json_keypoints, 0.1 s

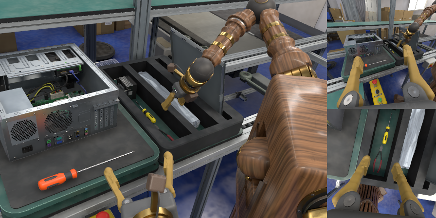R 363 -374 179, 32 -32 -89, -71 -71 0, 56. L 377 117 354, 40 -92 -7, -88 -40 26, 100. Camera 316 506 788, 7 -80 -59, -97 -19 13
{"right": {"points": [323.9, -335.3, 285.6, 389.8, -346.4, 178.9, 335.8, -400.7, 178.7]}, "left": {"points": [329.9, 226.5, 361.9, 324.6, 92.7, 369.7, 430.1, 140.5, 338.3]}}

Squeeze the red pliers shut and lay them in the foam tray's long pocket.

{"done": true}
